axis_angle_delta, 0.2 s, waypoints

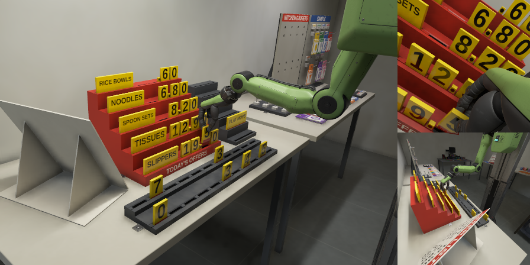R 556 -167 108, 5 4 -100, 100 -9 5, 3, tips 15 38 124, 24 56 125, 7 56 125, -10 42 56. Base. Camera -17 798 526, 50 -79 -36, -83 -55 7

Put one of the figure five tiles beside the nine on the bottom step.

position: 0.0 0.0 -0.8; rotation: -0.80 -0.14 0.59 0.9; gripper: 0.0; thumb: 0.2 1.3 -0.5; index: -0.1 -0.6 -0.2; middle: -0.1 -0.8 -0.4; ring: 0.0 0.0 0.0
base: 0.0 0.0 0.0
